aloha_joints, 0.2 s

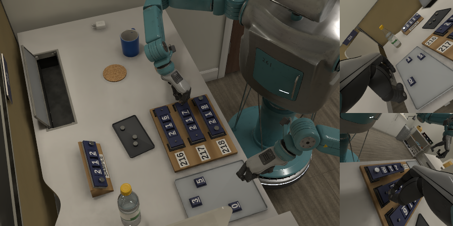R joints 101 68 -92 115 113 -58 -51, 457 -222 70, 0 0 -100, 2 100 0, 4, tips 15 33 124, 16 60 126, 7 44 64. L joints 95 49 -67 105 72 -72 24, 600 188 159, 0 0 -100, -87 50 0, 22, tips 16 -21 107, 16 -73 108, 7 -44 74. Torso joints 152. Base. Camera 1214 386 1228, -46 -40 -79, -66 75 0
[1.661, 0.860, -1.163, 1.833, 1.251, -1.258, 0.424, 0.23, 0.016, -0.021, 0.107, 0.016, -0.073, 0.108, 0.007, -0.044, 0.074, 1.758, 1.185, -1.602, 2.000, 1.973, -1.020, -0.895, 0.04, 0.015, 0.033, 0.124, 0.016, 0.060, 0.126, 0.007, 0.044, 0.064, 0.152, 0.000, 0.000, 0.000]

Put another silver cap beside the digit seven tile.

[1.661, 0.861, -1.163, 1.833, 1.250, -1.258, 0.424, 0.23, 0.016, -0.021, 0.107, 0.016, -0.072, 0.108, 0.007, -0.044, 0.073, 1.728, 1.184, -1.608, 2.007, 1.971, -1.006, -0.927, 0.00, 0.017, 0.047, 0.120, 0.018, 0.047, 0.121, 0.007, 0.044, 0.063, 0.152, 0.000, 0.000, 0.000]
